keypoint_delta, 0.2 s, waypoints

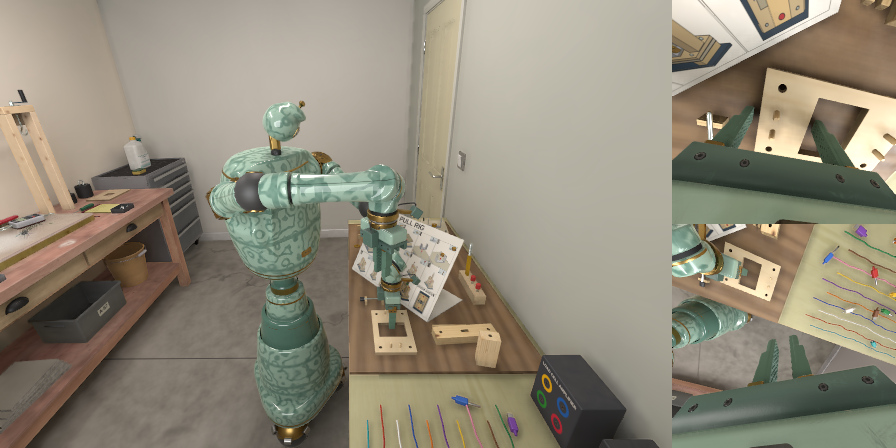R 92 412 637, 0 100 0, 53 0 -85, 17. L 153 740 848, 0 100 0, -4 0 -100, 81. Base. Camera 765, -2 41 91, 100 5 0

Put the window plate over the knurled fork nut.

R500500500 L499500500502499541499499461 B500500500
